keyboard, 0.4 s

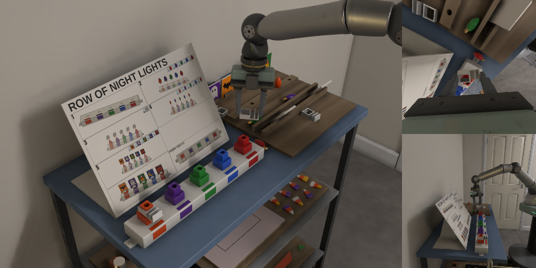R 130 716 1045, -4 98 -19, 99 1 -14, 50. Base. Camera 1703, 0 61 80, 100 0 0

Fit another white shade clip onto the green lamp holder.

> a56 r2 s83 k1 e13 j1 x6
